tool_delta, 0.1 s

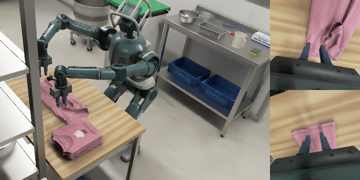R -448 1017 1477, 0 100 -1, 72 1 69, 30. L -273 1014 1207, 0 100 1, 72 -1 69, 30. Base. Camera 1892, 8 58 81, 99 -14 0

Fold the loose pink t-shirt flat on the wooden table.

R500500500500500500500 L500501501500500500500 B500500500
